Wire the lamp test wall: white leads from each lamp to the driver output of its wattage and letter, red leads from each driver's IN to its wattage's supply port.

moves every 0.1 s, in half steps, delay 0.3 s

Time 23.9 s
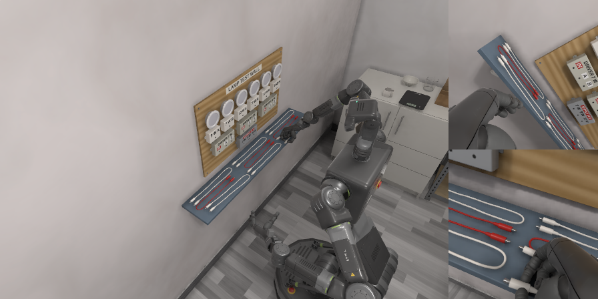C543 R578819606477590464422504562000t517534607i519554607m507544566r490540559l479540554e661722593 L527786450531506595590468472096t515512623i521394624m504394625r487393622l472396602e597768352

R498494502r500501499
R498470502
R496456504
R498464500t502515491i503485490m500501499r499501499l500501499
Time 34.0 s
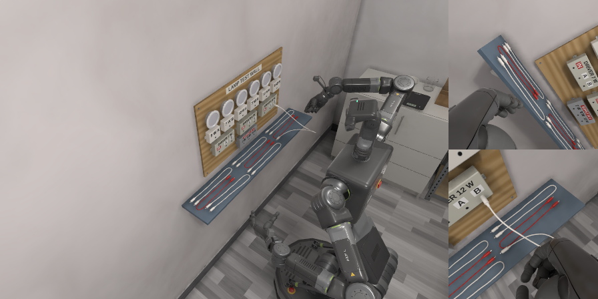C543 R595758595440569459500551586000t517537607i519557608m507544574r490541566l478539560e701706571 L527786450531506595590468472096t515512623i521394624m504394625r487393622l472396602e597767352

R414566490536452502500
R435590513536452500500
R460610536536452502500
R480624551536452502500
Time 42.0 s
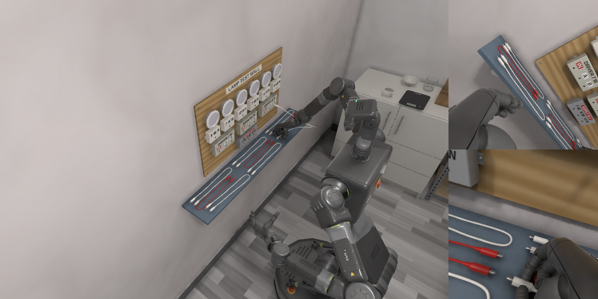C543 R567817615472591469426500568000t518536605i519557607m506544566r490540559l478541553e639713590 L527786450531506595590468472096t515512623i521394624m504394625r487393622l472396602e597767352

Rm500501499r499501499
Ri499492496r499502500
hold
R498498500
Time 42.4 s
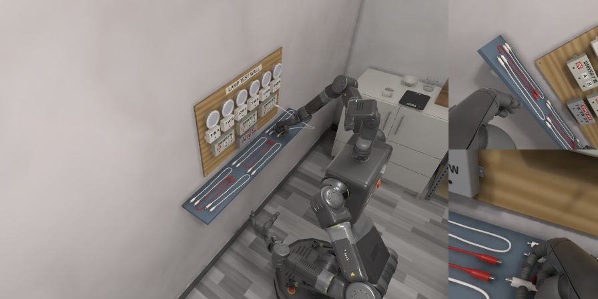C543 R567814614472591469427500568000t518536606i521556607m506545563r490541556l478542551e640711590 L527786450531506595590468472096t515512623i521394624m504394625r487393622l472396602e597767352

hold
hold
hold
hold
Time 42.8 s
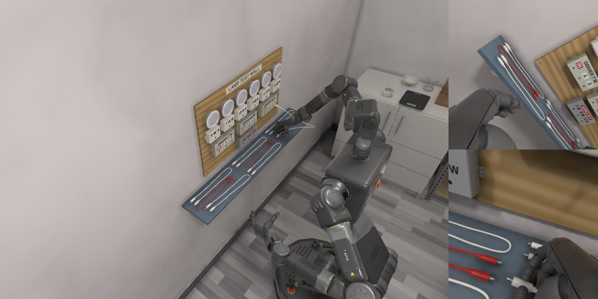C543 R567814614472591469427500568000t518536605i519556607m506545562r490543556l478542551e640711589 L527786450531506595590468472096t515512623i521394624m504394625r487393622l472396602e597767352

hold
R494492490496506500500
R487488473492512500500e559528515
R484478461490518498500e603560523
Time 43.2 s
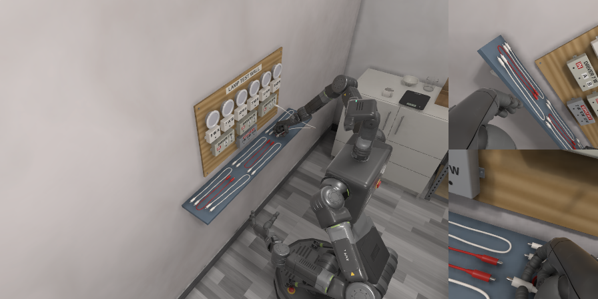C543 R566813614472591469427500568000t518536605i519556607m506545562r490543556l478542551e640710589 L527786450531506595590468472096t515512623i521394624m504394625r487393622l472396602e597767352

R484466455488528497500e605568519
R478452445486534497500t501510495i502491495e562538507
R471442437484542497500t501513493i502488493e516498499
R467432428480548497500t502515491i503486491e488462491
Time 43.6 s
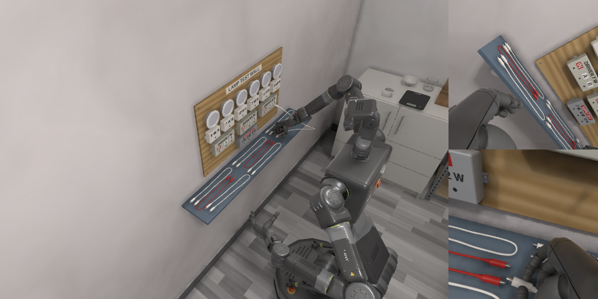C543 R564812610470590468431503573000t518536605i519556607m506545562r490543556l478542551e650715592 L527786450531506595590468472096t515512623i521394624m504394625r487393622l472396602e597767352

R473420433476552497500t502517490i502484489e486452489
R480408443474554495500t503519488i501483487
R490396460474554495500i503483488
R499390472474554495500
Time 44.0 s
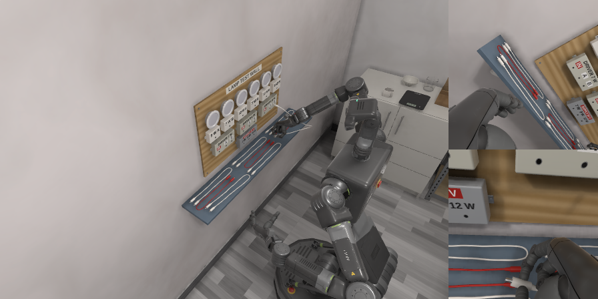C543 R560801598463587467453513587000t518536606i522556608m506545562r490543556l478542551e657717592 L528786450531506595590468472096t515512623i521394624m504394625r487393622l472396602e597767352

R505382482474556495500
R507378488474554495500
R508380496474554495500e503448474
R510384508472554495500
